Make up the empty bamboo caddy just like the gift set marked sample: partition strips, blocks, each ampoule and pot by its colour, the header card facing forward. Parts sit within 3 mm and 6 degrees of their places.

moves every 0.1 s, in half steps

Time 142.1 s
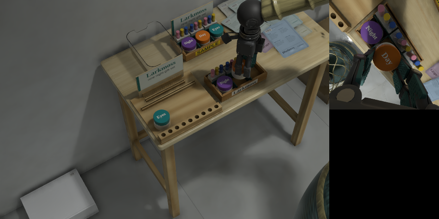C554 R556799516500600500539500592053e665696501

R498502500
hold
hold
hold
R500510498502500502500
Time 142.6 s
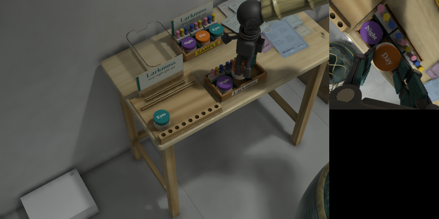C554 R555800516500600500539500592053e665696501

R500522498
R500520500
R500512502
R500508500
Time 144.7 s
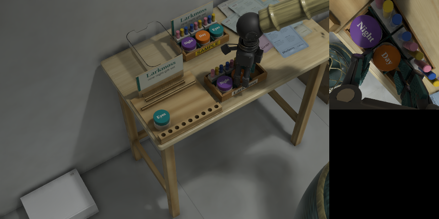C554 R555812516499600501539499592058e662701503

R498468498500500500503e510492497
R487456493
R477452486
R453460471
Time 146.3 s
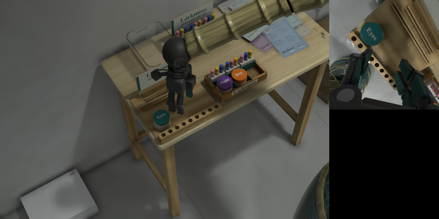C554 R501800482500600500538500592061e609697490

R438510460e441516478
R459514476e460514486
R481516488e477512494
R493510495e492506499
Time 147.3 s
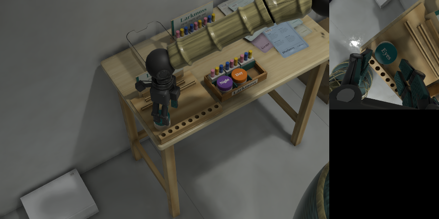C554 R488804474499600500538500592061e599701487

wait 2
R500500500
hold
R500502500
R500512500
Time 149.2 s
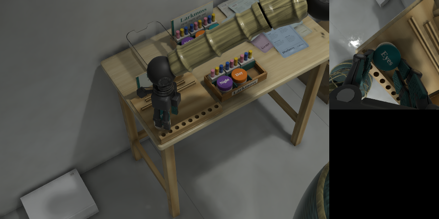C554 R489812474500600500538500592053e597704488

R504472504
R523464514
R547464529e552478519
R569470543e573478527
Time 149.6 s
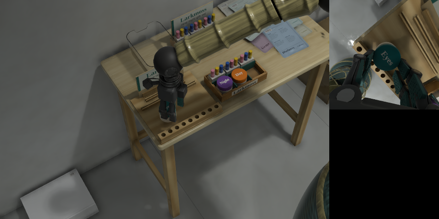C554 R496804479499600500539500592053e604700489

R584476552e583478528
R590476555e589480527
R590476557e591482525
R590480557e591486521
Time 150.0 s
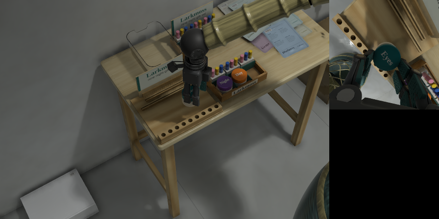C554 R513800489499600500538500592053e623695495

R590480557e592486517
R590478557e594490515
R590478555e592492513
R590480557e591494509
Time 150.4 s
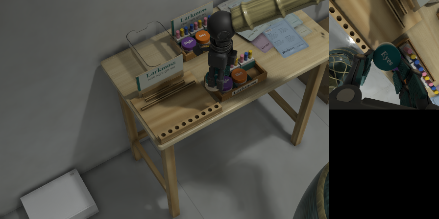C554 R535795503499600500538500592053e644693498

R590478557e591494505
R590478557e591498501
R588480555e588500499
R588486555e584506500
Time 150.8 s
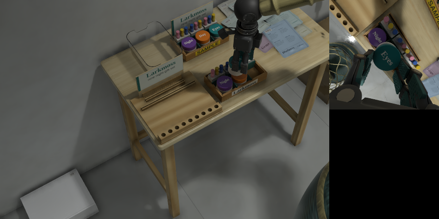C554 R555791515499600500538500592053e664693499

R584496554e578510498
R569518543e559516502
R547536531e537520506
R524538516e515518507
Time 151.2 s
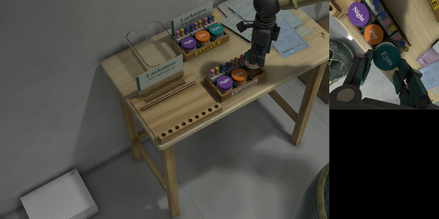C554 R568795524499600500538500592053e678696500

R509530505e503512506
R502518500502502500500e498508504
R500508500e498504502
Re498502500
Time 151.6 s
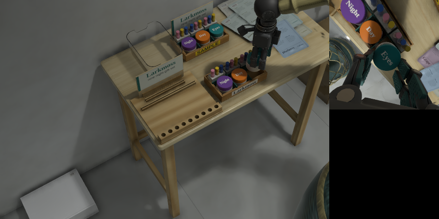C554 R569800524500600501539499592053e678698500

R498500498
R498500498
hold
R500500500
R500510500
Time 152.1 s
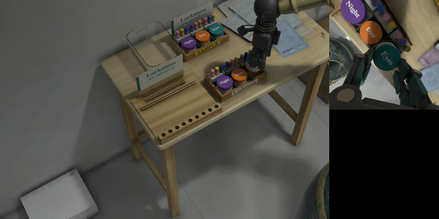C554 R569800524499600501539500592053e678698500

R500520500498498500500
R500520500
R500512500
R500508498
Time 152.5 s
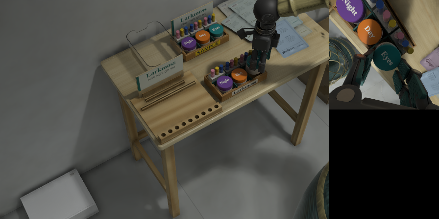C554 R569804524499600500538501592053e677700501

R498508498
R498510500
R500512500
R500518500
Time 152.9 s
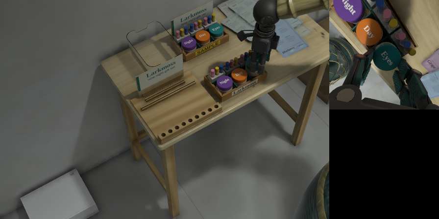C554 R569806524499600500538500592053e677701502

R500524500
R500526500e499516508
R500522498
R500512498
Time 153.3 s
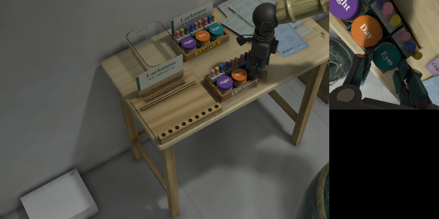C554 R569812524500600500538500592053e676703503

hold
hold
hold
R500500500500500500510
R500500500500500500505
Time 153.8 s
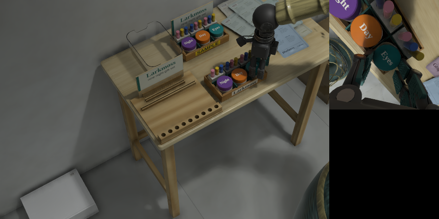C554 R569812524499600500538500592053e676704503

hold
hold
R500496500
R500482500
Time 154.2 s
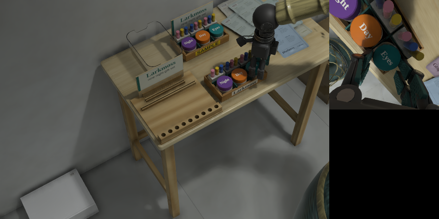C554 R569812524499600500538500592058e676704503

R498464500500498500460
R488444497500490500500e503484492
R472432497500480500500
R443436496500474500500
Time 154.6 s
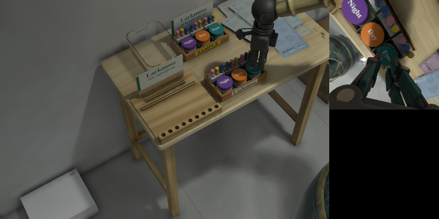C554 R566801524499600500531500595018e676700502

R419446492500470500500e436488500
R403462492500468500500e418500506
R395476492500468500500e408508507
R393484491502468500500e404512506
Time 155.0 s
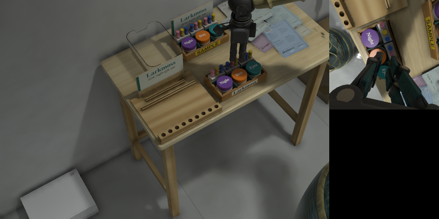C554 R549792523499600499511501599018e659699502

R392486489502468500500e406514501
R392484489500468502500e405516497
R393484491500468502500e405520495
R393486493502468500500e403522492
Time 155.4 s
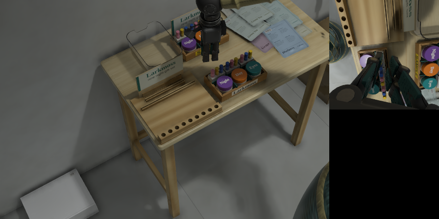C554 R523788521500600499484501599018e638703502

R391486491502468502500e400520486
R392484489500468502500e402522482
R397484490500468502500e401524478
R405490493502472502500e411526477
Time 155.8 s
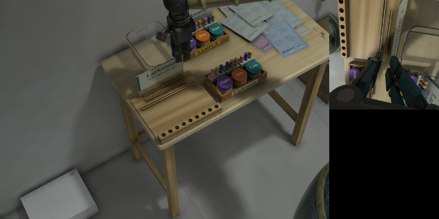C554 R499785519500600499460501592018e615708498

R419496494502476502500e423526478
R447506495502484502500e448520485
R474514497502490502500
R492510501
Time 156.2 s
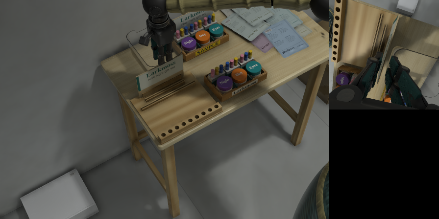C554 R487786518500600500448500586018e603713495

R498502502
R500500500500500500500
hold
R500502500
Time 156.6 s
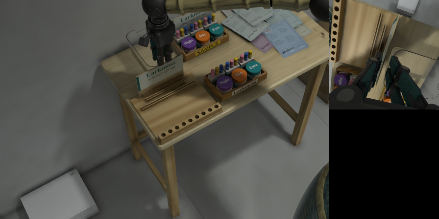C554 R486786518500600500448500585018e603713495

R502514500
R502528500
R502538502
R500540500
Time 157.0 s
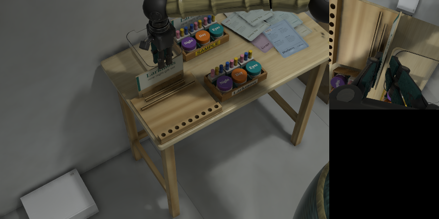C554 R486790518500600500448500585018e603715495

R500536498e499524508
R500528500e501518506
Re500506502
R500504500
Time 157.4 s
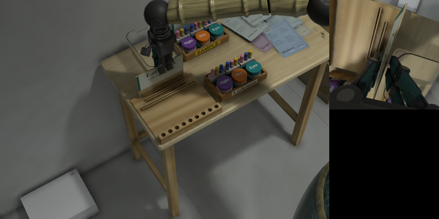C554 R487798518500600500448500585018e603718496

hold
R500500500500500500481
hold
hold
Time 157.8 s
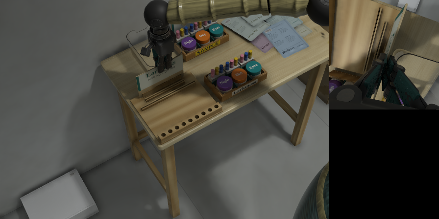C554 R487798518500600500448500585002e603718496

hold
R500492498
R500480498
R502468500
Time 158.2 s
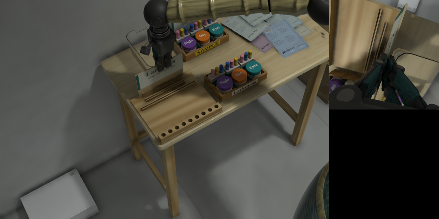C554 R486796518500600500448500585002e603717496

R502462502
R515464505e518484502
R537470510e539482512
R562478518e562480520
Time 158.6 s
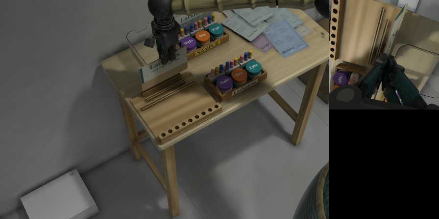C554 R490789519500600501448499585002e607713497

R583484524e581480526
R593490527e591482527
R597494528e593484523
R601496528e595486521
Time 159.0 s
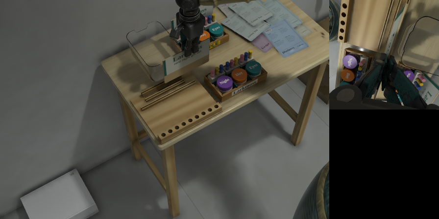C554 R510786525499600501448499585002e626708502

R601494528e594488517
R599492528e592490513
R599494528e591492509
R593496529e585494506
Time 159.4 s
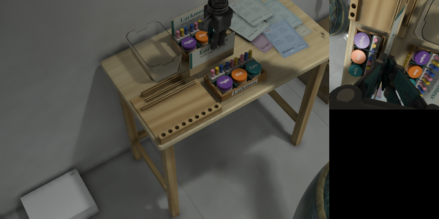C554 R534785531499600500448499585002e647706505

R583500524e575498505
R560506518e553502503
R533512511e528506503
R512512503
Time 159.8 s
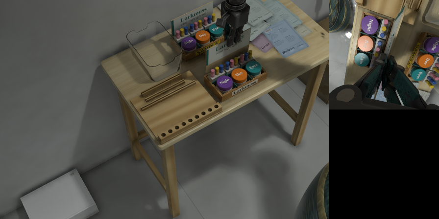C554 R545787535499600500448500585002e660706506

R504508500
R500504500500502500500
R500502500
hold
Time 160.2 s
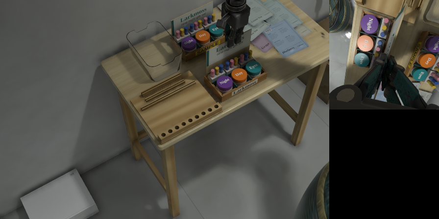C554 R546788535500600500449500586002e660707506

hold
hold
hold
R500510500
R500518500
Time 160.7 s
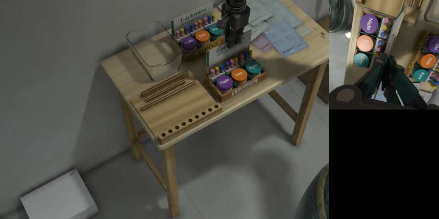C554 R546789535500600500448500586002e660707506

R500518500
R500512500
R500510500
R500510500
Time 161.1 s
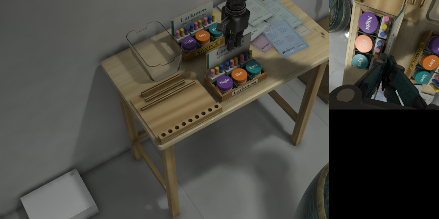C554 R546792535500600500448500586002e660708506

R498516500
R498522500
R500524500e499516506
R500520500
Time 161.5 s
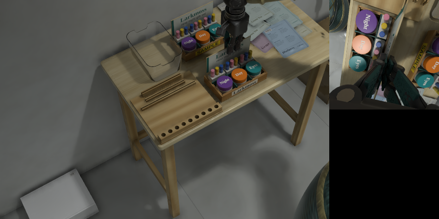C554 R546797535500600500448500586002e659710507

R500512500
hold
hold
hold
R500500498500500500510
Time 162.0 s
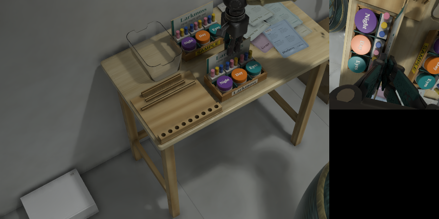C554 R546798535500600500448500586002e659711508

R500500498500500500506
hold
hold
R500496500
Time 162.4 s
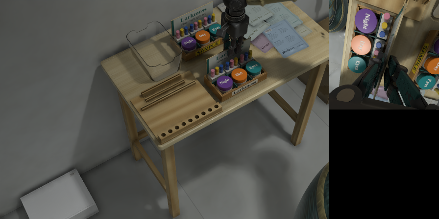C554 R546798535500600500448500586012e659711508

R500482500
R500466500500500500540
R500450500500500500540e503482494
R502440496500500498540e507478491
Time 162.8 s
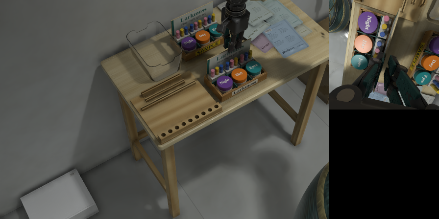C554 R546791535500600500448500586012e660708506

R510430483500500500540e517466486
R520426464500500500540e530460481
R531438449500500500540e540464482
R536460440500500498534e543470484
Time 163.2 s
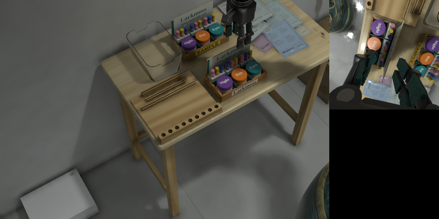C554 R549778530499600500448499586051e666701503

R531476451
R520486464
R510496481
hold
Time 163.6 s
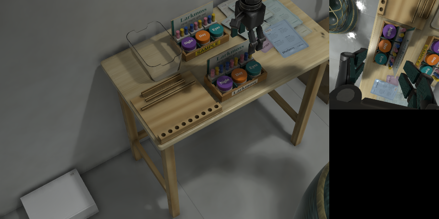C554 R555773520500600500448500586080e672697501

hold
hold
hold
hold
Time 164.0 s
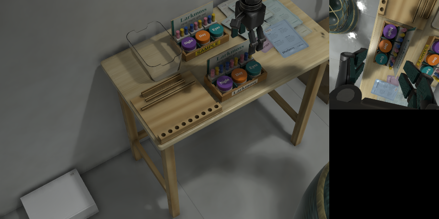C554 R555773520500600500449500586080e672697501

hold
hold
hold
hold
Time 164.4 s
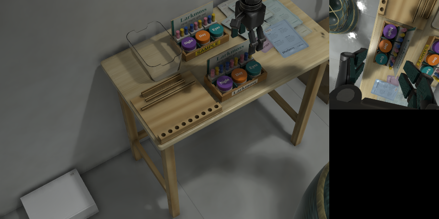C554 R555773520500600500449500586080e672697501

done
